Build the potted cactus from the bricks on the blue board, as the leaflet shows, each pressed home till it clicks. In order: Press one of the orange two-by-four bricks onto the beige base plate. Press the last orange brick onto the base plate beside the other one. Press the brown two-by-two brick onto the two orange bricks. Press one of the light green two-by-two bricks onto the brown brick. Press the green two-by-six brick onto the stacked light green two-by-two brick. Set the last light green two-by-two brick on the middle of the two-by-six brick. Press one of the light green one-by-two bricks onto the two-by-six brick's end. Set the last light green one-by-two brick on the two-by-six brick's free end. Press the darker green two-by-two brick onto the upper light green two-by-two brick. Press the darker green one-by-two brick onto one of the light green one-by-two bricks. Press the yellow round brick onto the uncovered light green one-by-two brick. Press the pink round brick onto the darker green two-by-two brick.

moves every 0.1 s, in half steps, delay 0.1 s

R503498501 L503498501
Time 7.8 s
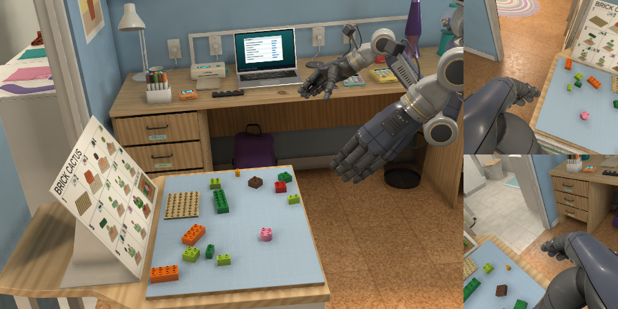C526 R550625592439567457451511587096t515488623i521606624m504606625r487607622l472604602e639652578 L553608465477575562578476558096t515512623i521394624m504394625r487393622l472396602e631618416

Lm500502500
Li498500500m500519499r500511501l500502501
R503500501 Li496500500m500544485r500542494l502524507
Li495500500m501556462r502564467l506554496
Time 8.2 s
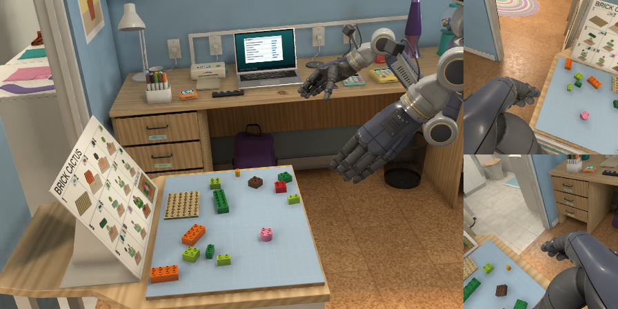C526 R550625592439567457451511587096t515488623i521606624m504606625r487607622l472604602e639652578 L553608465477575562578476558092t515512623i519394624m504415623r487408622l472402605e631618416

Lm502542456r503552448l507562468
Li498500500m502519468r502525456l504539454
Ll502512462
Lm501501493
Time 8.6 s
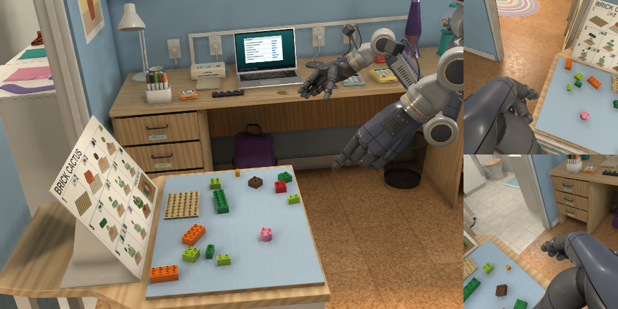C526 R550625592439567457451511587096t515488623i521606624m504606625r487607622l472604602e639652578 L553608465477575562578476558072t515512623i516395624m506456579r490460571l478461565e631618416

Lm500500495r500500495l501500494
Rm500498500 Lr500500498l500500498
Ri498500500m500481499r500489501l500498501 Lr500500498
Ri496500500m500456485r500458494l502476507 Lr500500498
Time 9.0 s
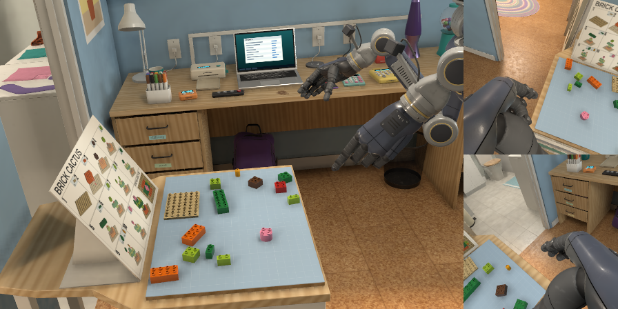C526 R550625592439567457451511587096t515488623i521606624m504605625r487606622l472604602e639652578 L553608465477575562578476558072t515512623i516395624m506456574r490461568l479461560e631618416

Ri495500500m502444462r502436467l506446496
Rm502457456r503448447l507438468
Ri498500500m502481468r502475456l504461454 Lr500499499
Rl502488462
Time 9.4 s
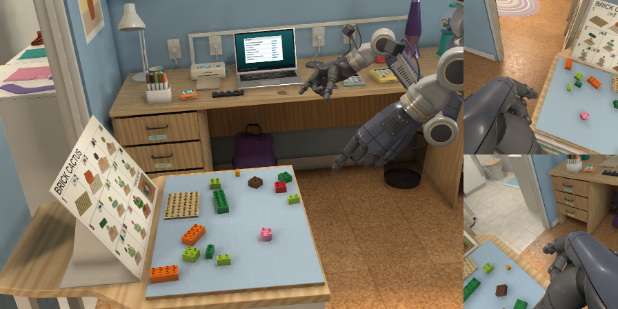C526 R550625592439567457451511587072t515488623i516604624m506545586r490540581l478542588e639652578 L553608465477575562578476558072t515512623i516395624m506456574r490461566l478461560e631618416

Rm500499494
Rm500500495r500501495l501500494
Rr500500498l500500498 B503498505
Rr500500498 B511492517
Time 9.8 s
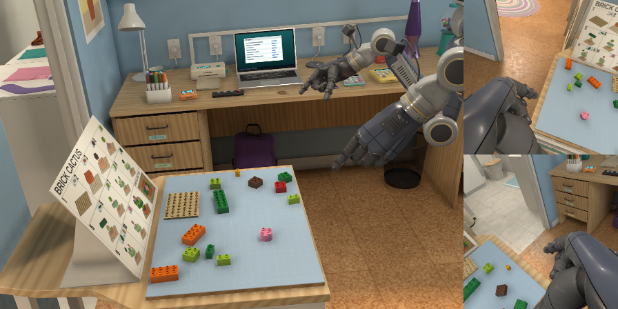C526 R550625592439567457451511586072t515488623i516605624m506544575r490540568l479539560e638652578 L553608464477575562577476559072t515512623i516395624m506456574r490460566l478461560e631618416

Rr500500498 B522485533
Rr500500498 B533479547
B540474558
Rr500501499 B544471564
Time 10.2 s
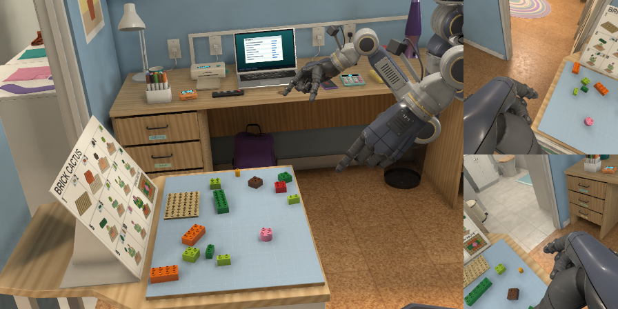C526 R532625590446567449440511579072t515488623i516605624m506544574r490540567l478539560e621652588 L552607464469575558569476569072t515512623i516395624m506456574r490460566l478461560e636618427

B546471566
B544473563
B538476556
B530481544
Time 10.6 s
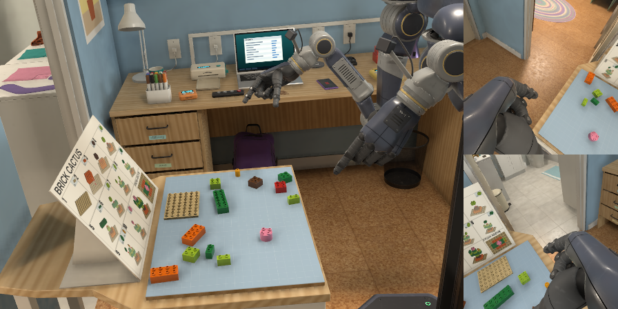C526 R508626584456567440427512567072t515488623i516605624m506544574r490540566l478539560e600652596 L550608464459576551556476579072t515512623i516395624m506456574r490460566l478461560e639618439

B520487530
B509494514
hold
hold
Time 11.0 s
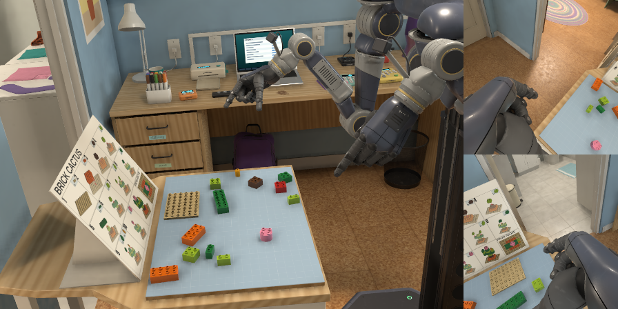C526 R498625580460567437422512562072t515488623i516605624m506544574r490540566l478539560e586652600 L549608463455575548550476583072t515512623i516395624m506456574r490460566l478461560e641618448

hold
hold
hold
hold
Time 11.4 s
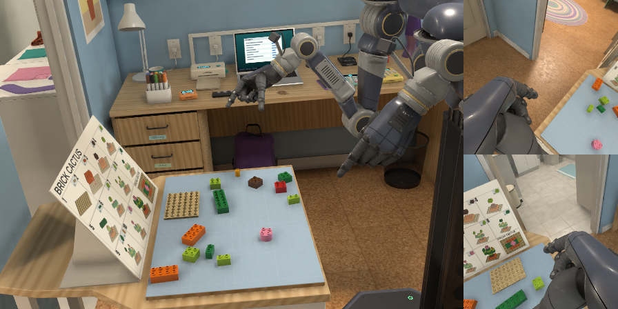C526 R499625579460567437422511562072t515488623i516605624m506544574r490540566l478539560e586652600 L550608462456575549550476583072t515512623i516395624m506456574r490460566l478461560e640618447

hold
hold
hold
hold
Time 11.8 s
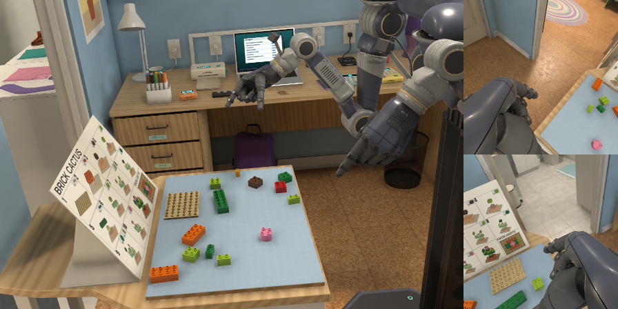C526 R499625579460567437422511562072t515488623i516605624m506544574r490540566l478539560e586652600 L550608462456575548550476583072t515512623i516395624m506456574r490460566l478461560e640618447

R501506502e500506500 L501506502e499506498
R501520502e500520500 L501520502e500520500
R502536503e503534501 L502534503e501536502
R502546503e508542502 L504546502e501548506
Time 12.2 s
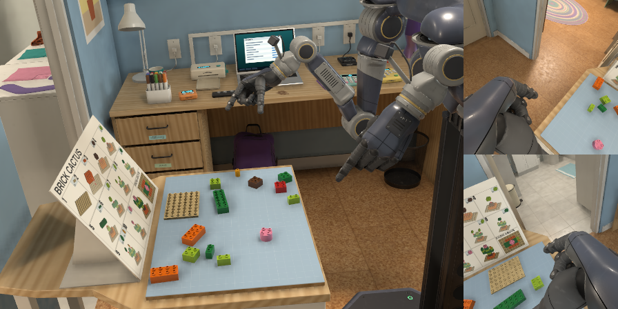C526 R499629579460567437422511562072t515488623i516605624m506544574r490540566l478539560e586654600 L550611462456575548550476583072t515512623i516395624m506456574r490460566l478461560e640620448

R503550501e511544503 L503550501e502552511
R503542501e503542501 L502542503e499544503
R501538502e500540500 L502538503e499538498
R501538502e500540500 L501538502e500538500
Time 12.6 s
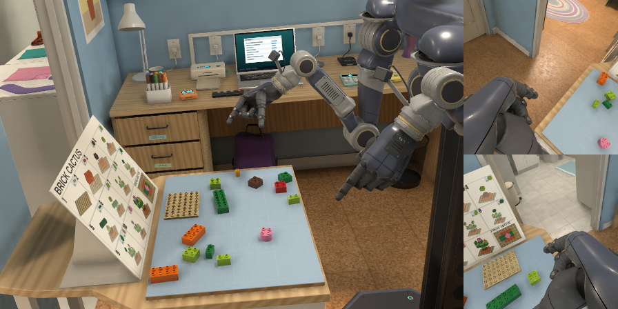C526 R499639579460567437422511562072t515488623i516605624m506544574r490540566l478539560e588664600 L550622463456575548550476583072t515512623i516395624m506456574r490460566l478461560e641631449

R504538502e500540500 L503536501e499538498
R504528502e489538497 L503528501e498528489
R501512502e484526496 Le499512487
R501502502 L502502503
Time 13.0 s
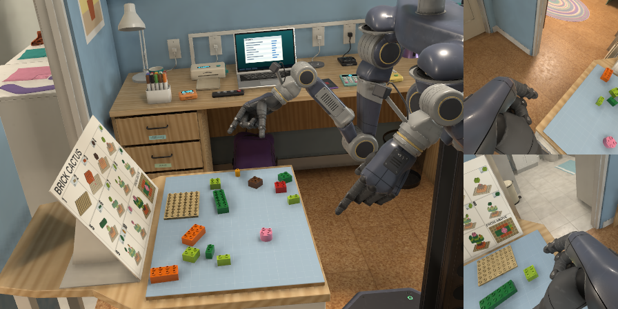C526 R499647580460567437422511562072t515488623i516605624m506544574r490540566l478539560e587673600 L550629462455575548550476583072t515512623i516395624m506456574r490460566l478461560e640639448

hold
hold
hold
R502492515t500502501i500498501 L503510501499504505500t500498501i500502501
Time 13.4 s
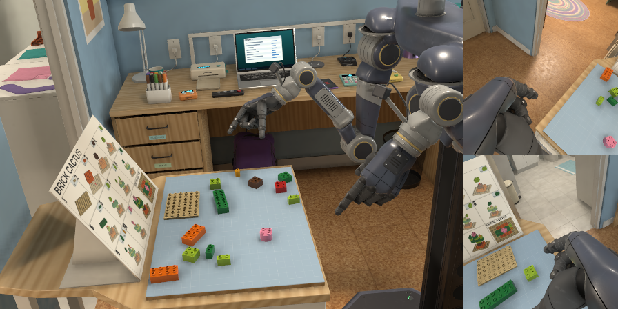C526 R499647580460567437422511562072t515488623i516605624m506544574r490540566l478539560e586673600 L550629463456575548550476583072t515512623i516395624m506456574r490460566l478461560e640639447

R501486532t500510501i499490501 L501524502497508511500t500490501i499510501
R500478551t500512501i499489501 L499536505496514516500t500488501i499511501
R501474567t500513501i500487501 L499544505494518522500t500487501i500513501
R500470577i500487500 L497548507492520526500i500513500
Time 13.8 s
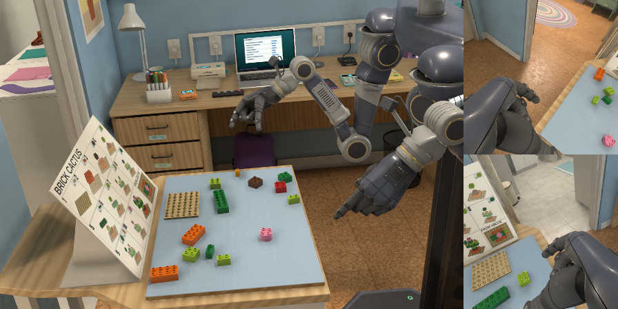C526 R499642590460567437422511562055t515499625i515594625m506544574r490540566l478539560e580672600 L549637463451571551560485578055t515501625i515406625m506456574r490460566l478461560e640656467

R498470578i500488500 L496550509490520527500i500512500e442588656
R500480563t500503498i500496500 L495540508490518522500t500497498i500504500e427564627
R502488546t500508499i500497500 L495530508490514515500t500492499i500503500
R501488537t500503500i501494500 L499528505491512512500t500497500i501506500e444522573
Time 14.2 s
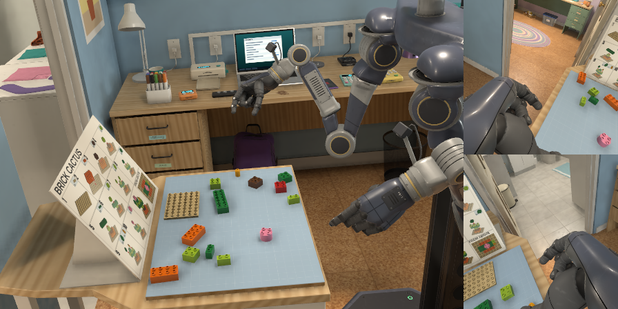C526 R498638603460567437422512562044t515505625i515584625m506544574r490540566l478539560e573670602 L547645464447566554571500571044t515495625i515416625m506456574r490460566l478461560e630670491

R502492531i500498500 L499528505490514515500t500499500i500502500e480506561
R502502522t500504500i500496500 L496530509487516517500t500496500i500504500e530490547
R502508515t500501500i500502500 L494534513485516518500t500499500i500498500e549482538
R503506510t500504500i500502500 L491536517485518518500t500499500i500501500e548478534
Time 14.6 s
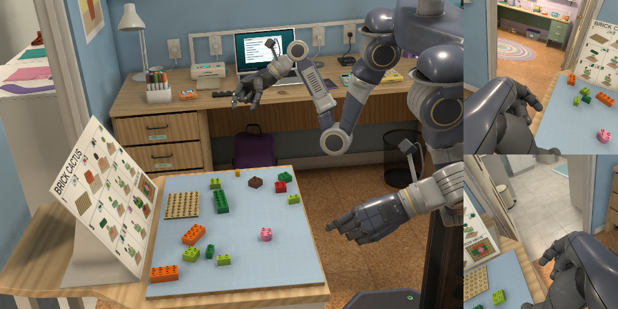C526 R498638609460567437422512561036t515510625i515579625m506544574r490540566l478539560e570669604 L546652467445563554578517560036t515490624i515421625m506456574r490460566l478461560e629670507

L488534519482520520500t500498500i500498500e543478525
L483532522477520521500t500498500i500498500
L480526526476520519500
L478518529475520517500
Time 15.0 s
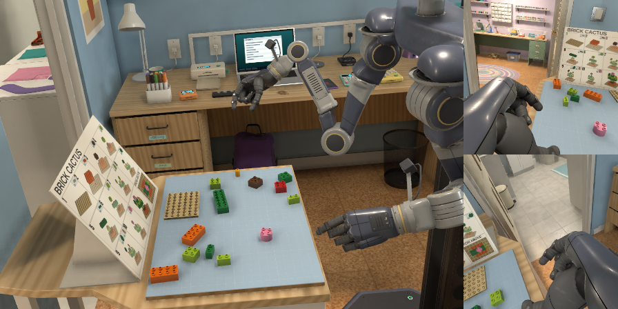C526 R498638610460567437422511562036t515511625i515582625m506544574r490540566l478539560e571669604 L542659471444563553582535546036t515489624i515419625m506456574r490460566l478461560e635667510

L475512532472520515500
L468506533471520510500
L463500532470520509500
L460494531470520509500
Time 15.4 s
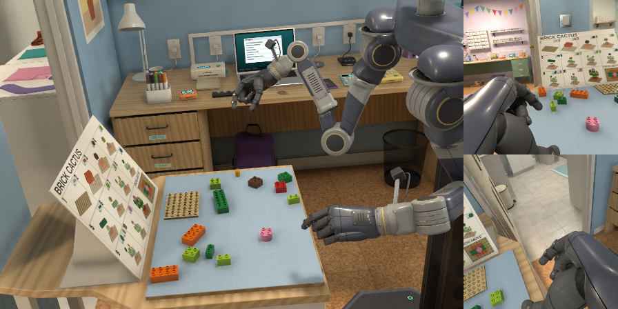C526 R498638610460567437422511562036t515512625i515582625m506544574r490540566l478539560e571669604 L535661477445569548583550524036t515489625i515418625m506456574r490460566l478461560e636667509

L456488528471518506500
L451486527470518504500
L450486525470520504500
L447486520472520503500
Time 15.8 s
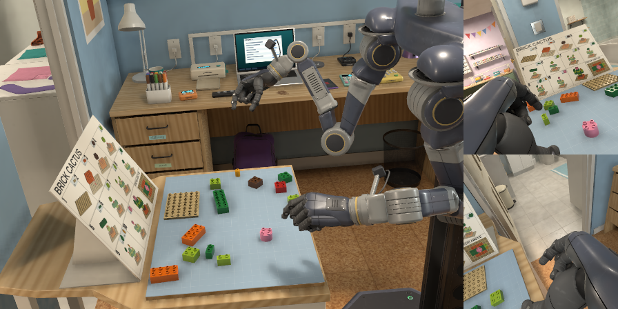C526 R498638610460567437422511562036t515512625i515582625m506544574r490540566l478539560e571669604 L523659484449577538582557495036t515489625i515418625m506456574r490460566l478461560e622673503

L445486517471520501500
L443486513469522502500
L441488510472522503500
L439492506472522503500
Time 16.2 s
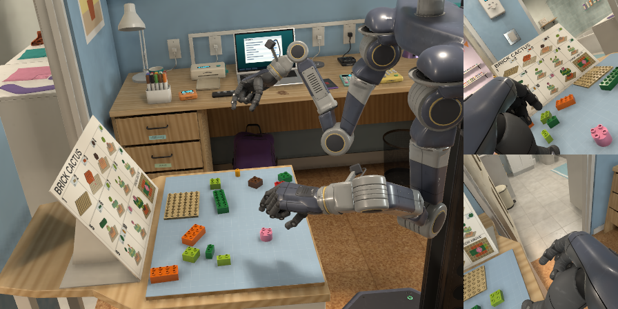C526 R498638610460567437422511562036t515512625i515582625m506544574r490540566l478539560e571669604 L512657487453583529579555472036t515489625i515418625m506456574r490460566l478461560e603675503

L439494504472524503500
L439496499473524505500
L438500498473524505500
L439504495473524505500
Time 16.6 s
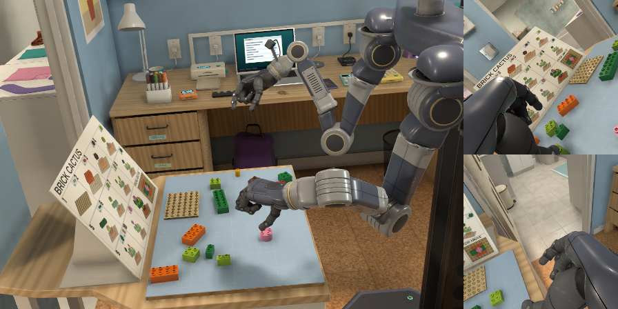C526 R498638610460567437422511562036t515512625i515582625m506544574r490540566l478539560e571669604 L497657487455587519570548447036t515489625i515418625m506456574r490460566l478461560e581672503

L437506491474524504500
L437508489475524505500
L437510489474524506500
L438512486475524505500
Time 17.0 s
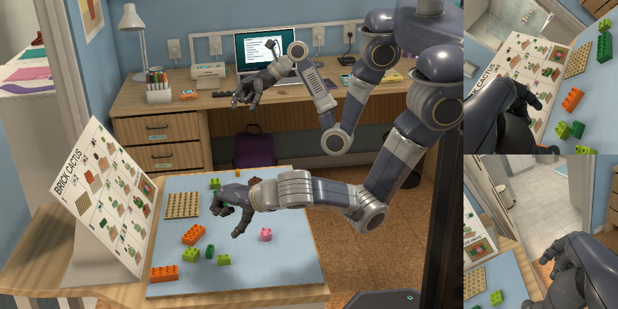C526 R498638610460567437422511562036t515512625i515582625m506544574r490540566l478539560e571669604 L482659484455589510556537426036t515489625i515418625m506456574r490460566l478461560e566665499

L437514484475526505500
L437516484475526505500
L438518481475526505500
L437520480475526505500
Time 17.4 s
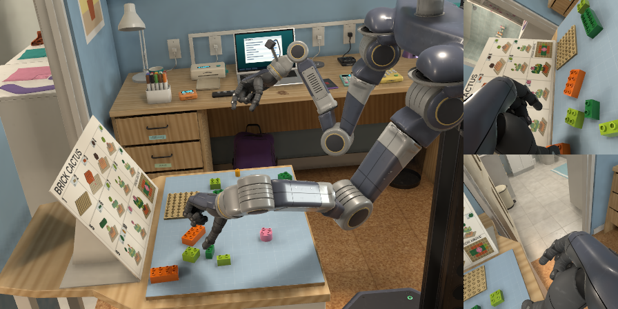C526 R498638610460567437422511562036t515512625i515582625m506544574r490540566l478539560e571669604 L468663481453588502538523410036t515489625i515418625m506456574r490460566l478461560e555657493

L438522479475526505500
L444522480477526504500
R501498502 L449520481480522502500
L461516486485516502500
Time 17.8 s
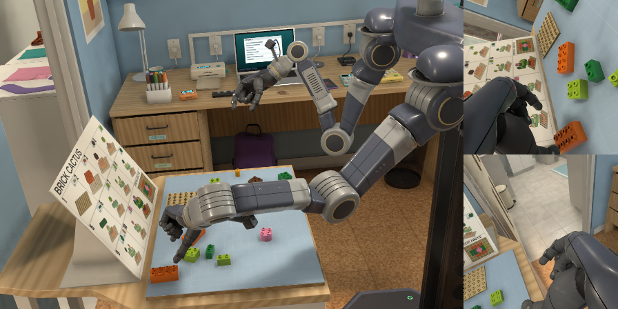C526 R498638610460567437422511562036t515512625i515582625m506544574r490540566l478539560e571669604 L454668476450587496518506402036t515489625i515418625m506456574r490460566l478461560e546646485

L476510491490512503500
L491504496495506503500
L499500498
hold
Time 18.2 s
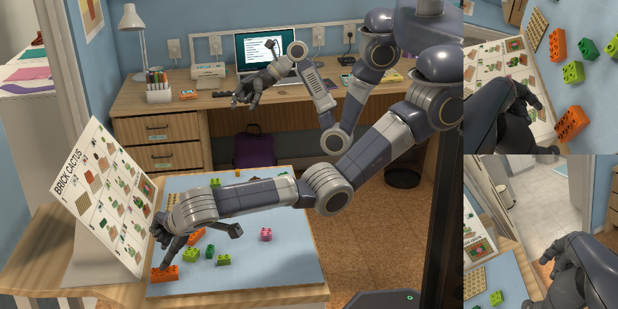C526 R498638610460567437422511562036t515512625i515582625m506544574r490540566l478539560e571669604 L449670473449586495511500401036t515489625i515418625m506456574r490460566l478461560e541638481

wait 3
L504498502
R504498500 L504496502
L504496502
hold
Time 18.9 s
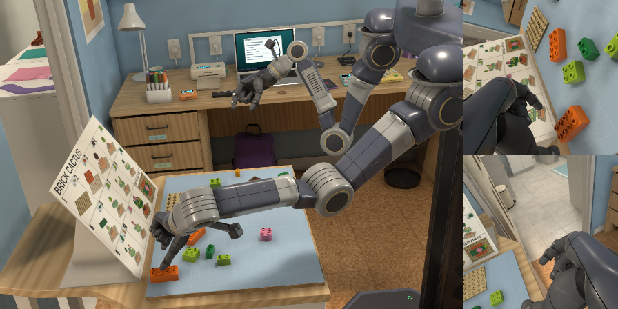C526 R498638610460567437422511562036t515512625i515582625m506544574r490540566l478539560e571669604 L449670474449586494511500401036t515489625i515418625m506456574r490460566l478461560e542639482

hold
L501508502t500498500i500502500
L500518500t500495500i500505500
L500526500
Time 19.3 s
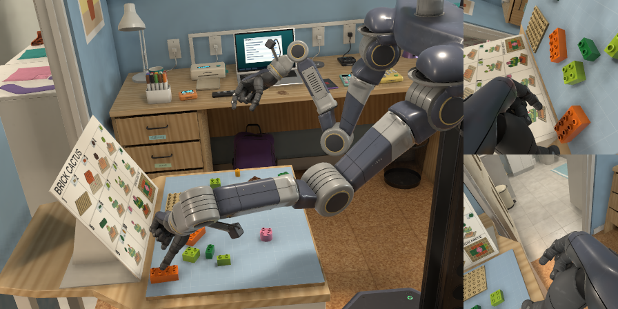C526 R498638610460567437422511562036t515512625i515582625m506544574r490540566l478539560e571669604 L449672474449586494511500401035t515488625i515419625m506456574r490460566l478461560e542639482

L502530499t500496500i500505500
L502532499t500496500i500505500
L503532501t500496500i500505500
L503524501t500496500i500505500
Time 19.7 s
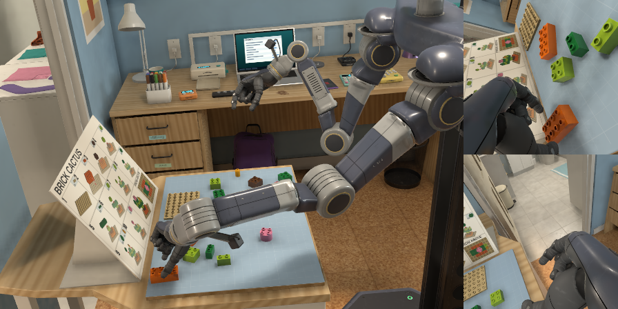C526 R498638610460567437422511562036t515512625i515582625m506544574r490540566l478539560e571669604 L448678473449586494511500401028t515483625i515424625m506456574r490460566l478461560e542640481

L503514501t500496500i500505500
Lt500496500i500505500
Lt500495500i500505500
Lt500495500i500505500
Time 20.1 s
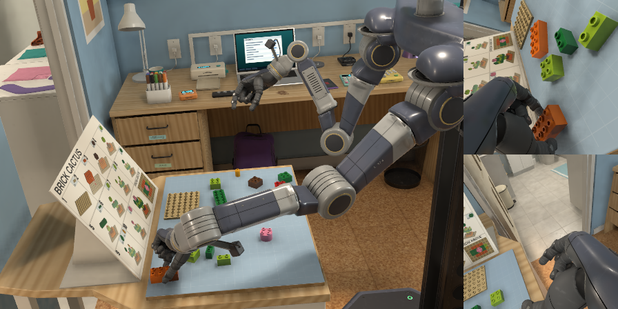C526 R498638610460567437422511562036t515512625i515582625m506544574r490540566l478539560e571669604 L448682473449586494511500401020t515478625i516430626m506456574r490460566l478461560e543640481

Lt500495500i500505500
Lt500497499i500504499
Lt500493498i501508498m500500498r500500498l501500498
L503496501t500488497i501512496m500500497r500500497
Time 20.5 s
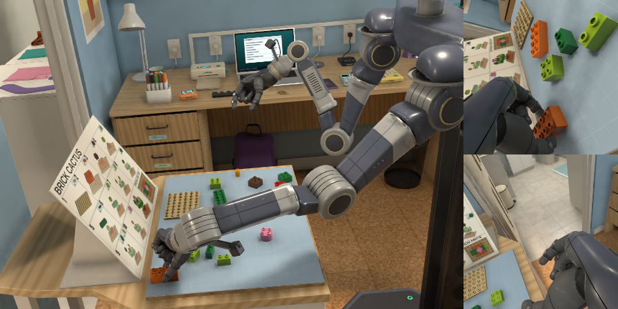C526 R498638610460567437422511562036t515512625i515582625m506544574r490540566l478539560e571669604 L448682473449586494511500401016t515476625i515433626m506456574r490460566l479461559e543640481

L502480503500498500500i501511497m500500497l501500497
L503464510500496500500t501487497i501512497m500500497r500500497l501500497
L505458527500486500500m500500497r500500497
L505462548500474500500m500500497l501500498e514536550
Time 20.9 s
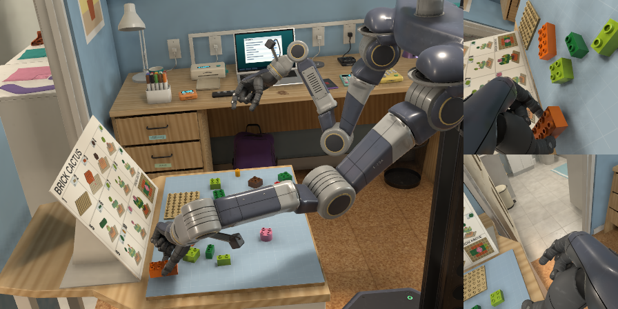C526 R498638610460567437422511562036t515512625i515582625m506544574r490540566l478539560e571669604 L448677475449586493514500401016t515476624i515434625m506456570r490460562l479461556e543641482

L506474561500468500500m500500497r500500497l500500498
L508486565500466500500
L508496565500466500500m500500497r500499497l500500498
L506498564500466500500
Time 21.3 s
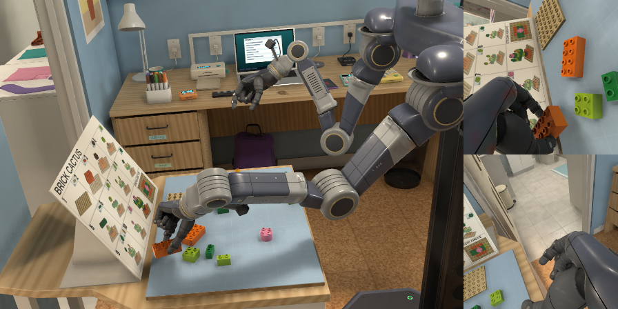C526 R498638610460567437422512562036t515512625i515582625m506544574r490540566l478539560e571669604 L450672490453586479541500409015t515475624i515434625m506456567r490460559l479461554e550652497

L506500564500464500500m500500497r500499498l500499498
L506500564500464500500
L506500564500466500500
L506500564500466500500m500499498r500499499l500499499
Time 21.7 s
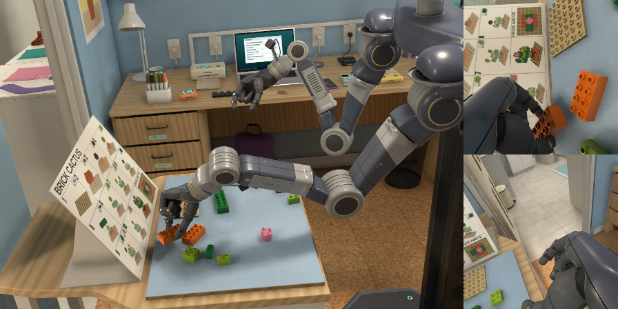C526 R498638610460567437422511562036t515512625i515582625m506544574r490540566l478539560e571669604 L451672503461586467564500423015t515475624i515434625m506456564r490459557l478460552e555657506

L504500565500464500500
L504500565500464500500
L506500564500464500500r499498499l500499500
L505498562499464503500
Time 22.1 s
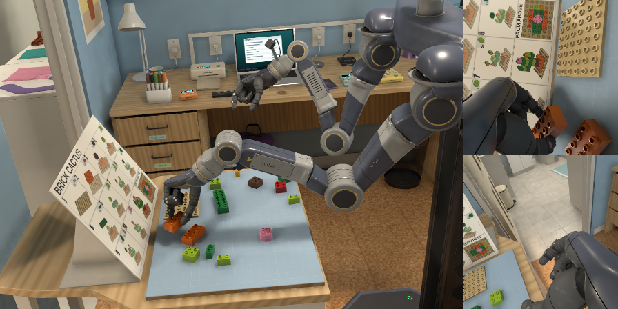C526 R498638610460567437422511562036t515512625i515582625m506544574r490540566l478539560e571669604 L452673518472586458582499443016t515475624i515434625m506455562r490458556l478459551e557657514

L505498562499466503500
L505498562500466500500
L505500562500464500500
L505500562500464500500
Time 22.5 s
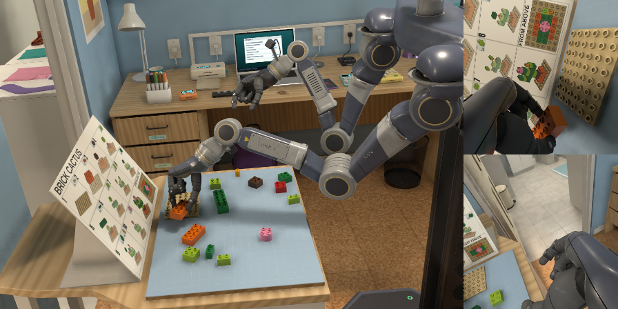C526 R498638610460567437422511562036t515512625i515582625m506544574r490540566l478539560e571669604 L453673530482586452593500464016t515475624i515434625m506455562r490457556l478458551e556654521

L505502562502466499500
L506502561503466501500
L505504555501468502500
L504506546500472500500
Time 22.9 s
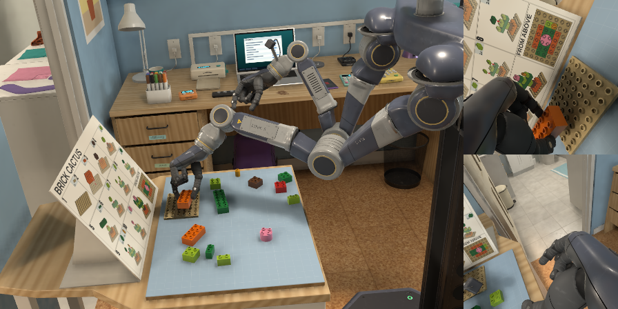C526 R498638610460567437422512562036t515512625i515582625m506544574r490540566l478539560e571669604 L454674544495586449599500490016t515475624i515434625m506455562r490457556l478458551e552645530

L503510533500480500500
L504514519501490502500
L503510505501496502500
hold
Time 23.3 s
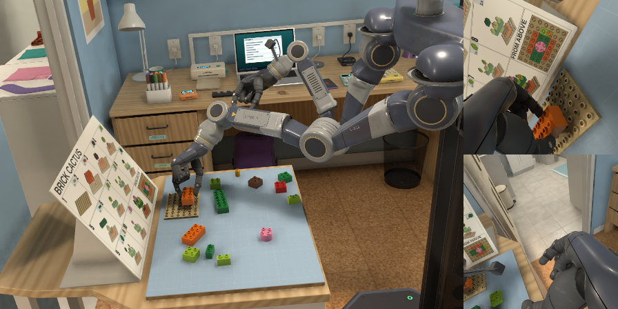C526 R498638610460567437422512562036t515512625i515582625m506544574r490540566l478539560e571669604 L455677550501586449600500503016t515475624i515434625m506455562r490457556l478458551e548635536

hold
hold
Lt500488498
hold
hold
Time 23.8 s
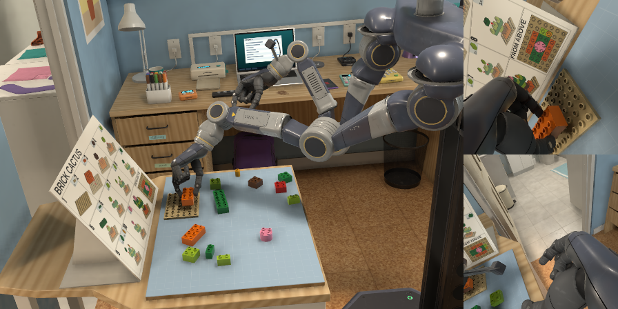C526 R498638610460567437422512562036t515512625i515582625m506544574r490540566l478539560e571669604 L455676550501586449600500503016t515475624i515434625m506455562r490457556l478458551e548635536

L504498495
hold
hold
hold
L498508501500498500500
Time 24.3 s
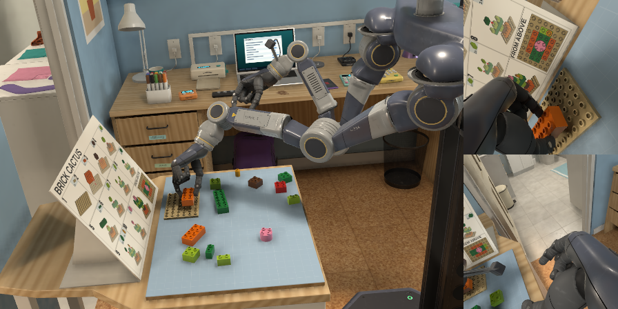C526 R498638610460567437422512562036t515512625i515582625m506544574r490540566l478539560e571669604 L455676550501586449600500503016t515475625i515434625m506455562r490457556l478458551e548635536

L495514503500496500500
L496512500
L499508498
L503504498
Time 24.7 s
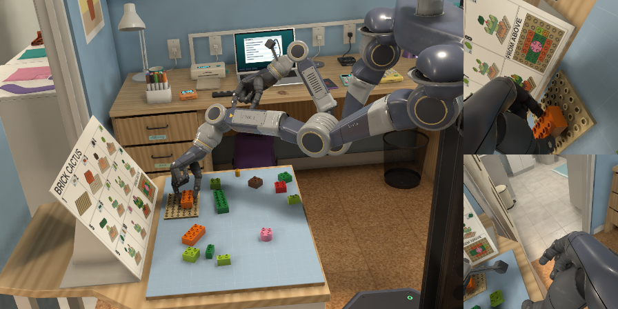C526 R498638610460567437422512562036t515512625i515582625m506544574r490540566l478539560e571669604 L454679551503586449600500505016t515475625i515434625m506455562r490457556l478458551e546632536

hold
hold
hold
L501500495t503478494i504522493m500500502r500501501
Lt504466487i506533485l501501501
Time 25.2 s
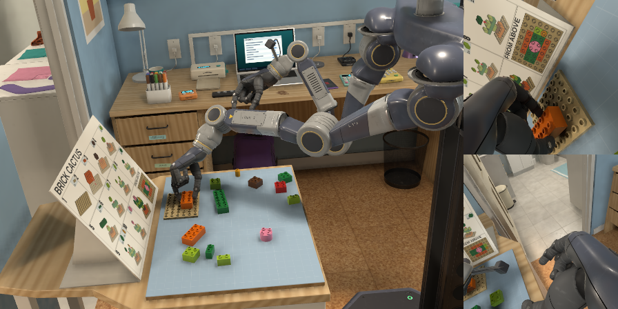C526 R498638610460567437422512562036t515512625i515582625m506544574r490540566l478539560e571669604 L454680551502586449600500505016t514475625i515434625m506455562r490457556l478458551e546631536

L501500497t505460483i507538481m500500501
L503500501t505459482i507539480r500499500l501500500
L503502501m500500499r500499499
L503504498l500499499
